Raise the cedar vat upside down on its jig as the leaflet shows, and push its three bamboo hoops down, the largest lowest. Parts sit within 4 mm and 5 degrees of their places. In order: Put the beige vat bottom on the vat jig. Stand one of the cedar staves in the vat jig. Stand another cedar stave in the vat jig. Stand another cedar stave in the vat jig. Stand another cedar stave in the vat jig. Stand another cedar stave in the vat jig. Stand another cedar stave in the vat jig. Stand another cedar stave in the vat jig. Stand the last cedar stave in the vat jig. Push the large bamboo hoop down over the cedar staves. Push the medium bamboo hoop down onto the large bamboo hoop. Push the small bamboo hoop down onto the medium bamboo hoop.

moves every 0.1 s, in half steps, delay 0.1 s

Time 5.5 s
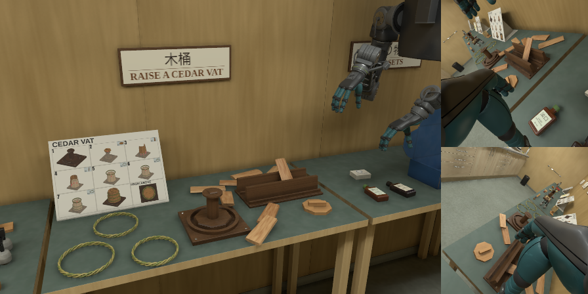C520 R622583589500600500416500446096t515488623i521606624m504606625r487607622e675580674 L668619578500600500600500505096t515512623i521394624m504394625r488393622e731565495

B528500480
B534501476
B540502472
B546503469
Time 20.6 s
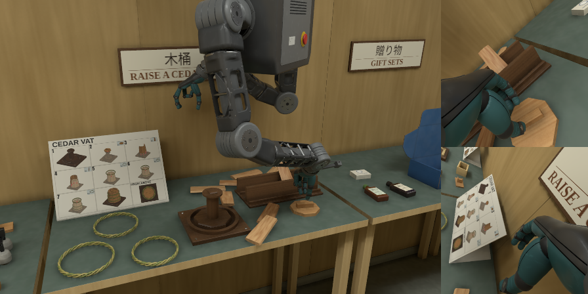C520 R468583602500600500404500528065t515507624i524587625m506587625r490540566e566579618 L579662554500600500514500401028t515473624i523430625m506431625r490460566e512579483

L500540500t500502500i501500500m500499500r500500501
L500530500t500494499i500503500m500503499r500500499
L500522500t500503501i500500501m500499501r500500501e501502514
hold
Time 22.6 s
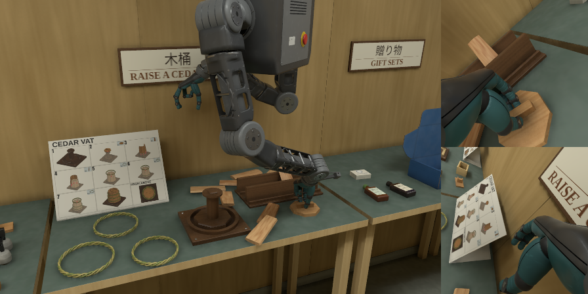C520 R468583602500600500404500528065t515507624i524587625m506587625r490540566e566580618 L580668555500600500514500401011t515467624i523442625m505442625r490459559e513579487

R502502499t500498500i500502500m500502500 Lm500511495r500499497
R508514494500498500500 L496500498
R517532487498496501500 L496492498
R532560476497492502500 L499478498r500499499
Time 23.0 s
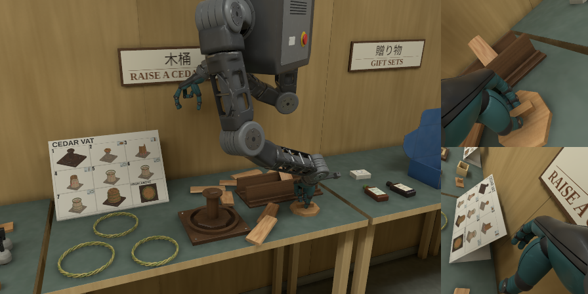C520 R470585601500600500404500527068t515505625i524589625m506589625r490540566e570579618 L579668554499600499514500401011t515467624i523442625m506442625r490459557e513579486

R543584464494488502500 L500464500
R553602457494486502500 L492464496
R554608456494486502500 L477466490501498502500
R556610454494486505500 L455456481501496502500
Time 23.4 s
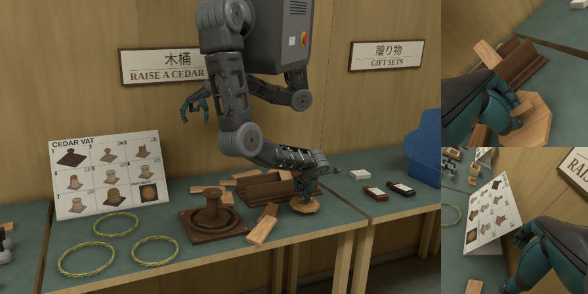C520 R479604593499600496402499518069t515505624i524589625m506589625r490540566e588575619 L577661554499600500514500401011t515467624i523442625m506442625r490458556e510579482

R556610454494486505500 L437442470500494500500e436494446
R557610453494486505500 L418436462500494500500
R556610454494484502500 L407438458500494500500
R554612456494484502500 L402442454500492500500
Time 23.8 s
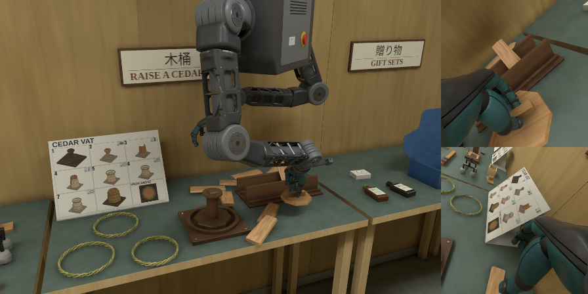C520 R489623584496600492400497509069t515505624i524589625m506589625r490540566e600570620 L565651548499600500518500402011t515467624i523442625m506442625r490458556e496576469

R553610457492486503500 L397446455500492500500t501479493r500499500e419464434
R549608459492486503500 L397448455498494501500e417456438
R545600463494486502500 L396450457498494501500e421448440
R532578473497490502500 L394454458501492502500e424440440
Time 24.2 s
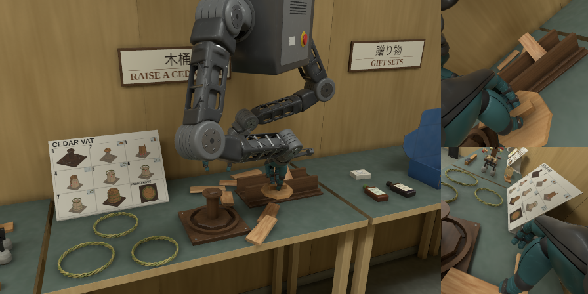C520 R500645576496599487400496499069t515505624i524589625m506589625r490540566e603568618 L544639539500600499522500402011t514467624i523442625m506442625r490457556e479568456

R521552481497494502500 L391458460501492502500
R510526493 L391462463500494500500
L389466467500494500500
L385472472500494500500
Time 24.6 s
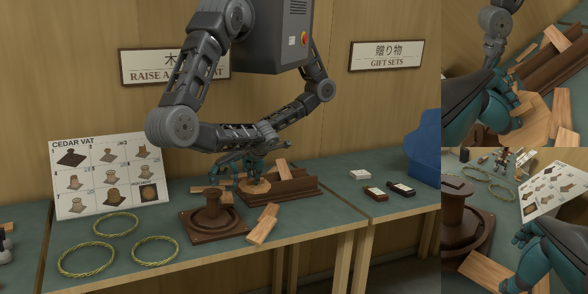C520 R504655572495599485400494495069t515505624i524589625m506589625r490540566e603568616 L522631531500600500527500404011t514467624i523442625m506442625r490457556e465553445

L384478481500492500500
L390488494
L400496504501494502500
L424504513e473474501
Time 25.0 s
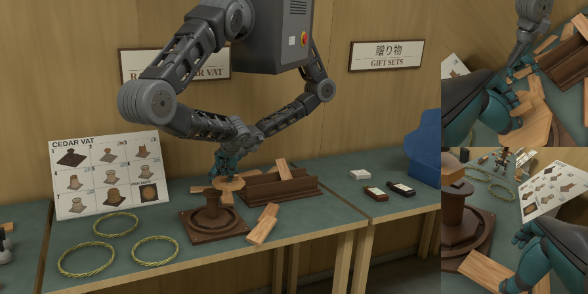C520 R504655572495599485400494495069t515505624i524589625m506589625r490540566e603569616 L500627528500600500531500405011t514467624i523442625m506442625r490457556e456539439

L451506512498496501500t501479492i499510497
L477504510
hold
hold
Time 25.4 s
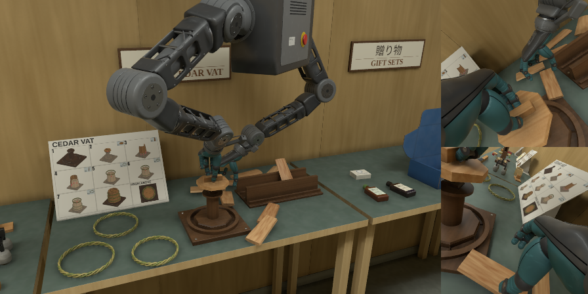C520 R504655572495599485400495495069t515505624i524589625m506589625r490540566e603569617 L490628531499600499533500406011t514467624i523442625m506442625r490457556e453537440

hold
R504510499 L500508500502500499500
R507520500499500498500 L500516500503498498500
R513536497499498496500 L499524498
R512544499 L498526501500498497500
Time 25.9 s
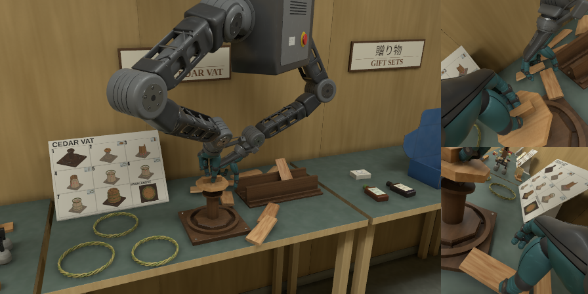C520 R506658572497599485400496495069t515505624i524589625m506589625r490540566e602569616 L490631531500600501534501406011t514467624i523442625m506442625r490457556e454538440

R510550497 L497522500
R506546498 L500514500
R502536499
R500524500
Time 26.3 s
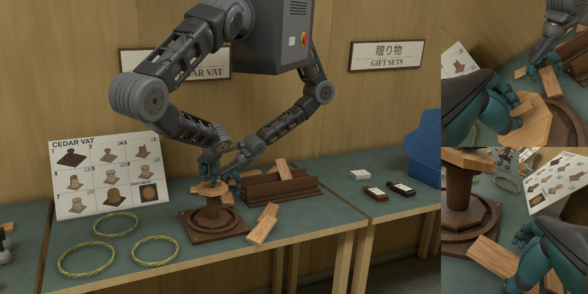C520 R507667572497599485400496495069t515505624i524589625m506589625r490540566e600571613 L490634531501600500534500406011t514467624i523442625m506442625r490457556e454540441

R500512500 L500500500
hold
hold
hold
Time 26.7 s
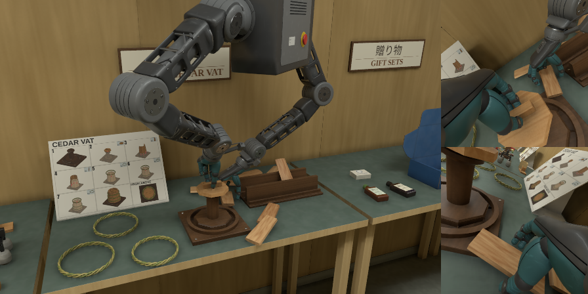C520 R507669572497599485400496495069t515505624i524589625m506589625r490540566e600571612 L490634531501600500534500406011t514467624i523442625m506442625r490457556e454540441

L500500500
L500504500502500499500
L500508500
L500510500
L500510500
L500510500
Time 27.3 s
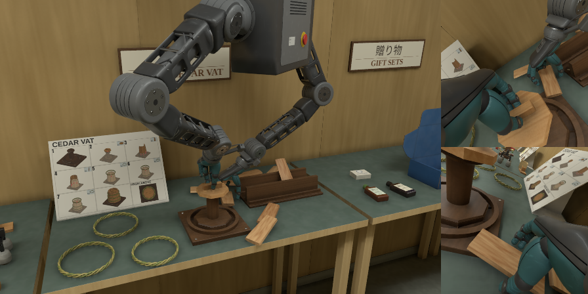C520 R507669572497599485400496495069t515505624i524589625m506589625r490540566e600571612 L490636531502600501534500406011t514467624i523442625m506442625r490457556e454541441

L500510500
L500500500
hold
hold
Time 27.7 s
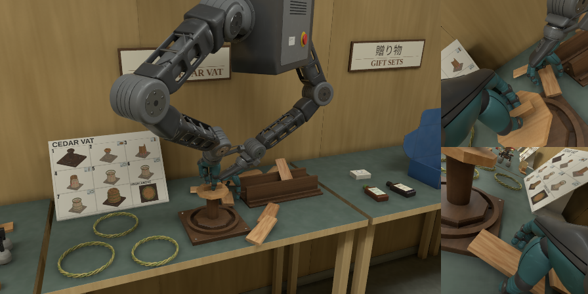C520 R507669572497599485400496495069t515505624i524589625m506589625r490540566e600571612 L490636531502600501534500406011t514467624i523442625m506442625r490457556e455541441

hold
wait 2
R500502500
R500506500
R500508500
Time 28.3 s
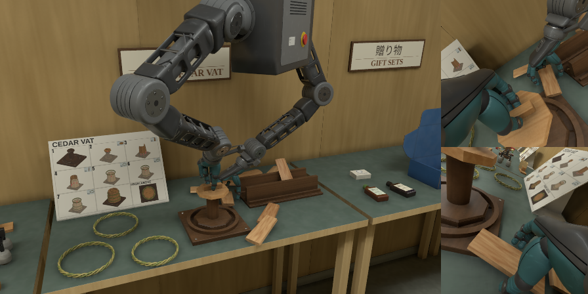C520 R507669572497599485400496495069t515505624i524589625m506589625r490540566e599572612 L490636531502600501534500406011t514467624i523442625m506442625r490457556e455541441

R500506500
hold
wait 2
Rt500505500i500495500m500495500 Lt501485495i499506498m500507497
Lt500495499i500502499m500502499
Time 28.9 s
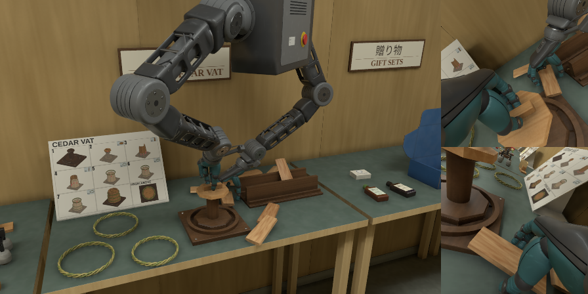C520 R507670572497599485400496495067t515506625i524588625m506588625r490540566e599572612 L490636531501600501534500406011t514468624i523442625m506442625r490457556e455541441

Ri500495500m500495500 Lt500501500i500499500m500499500
Rt500504500i500495500m500495500 Lt500503500i500497500m500497500
Rt500504500i500495500m500495500 Lt500505500i500495500m500495500
Rt500504500i500495500m500495500 Lt500507500i500492500m500492500r500502504
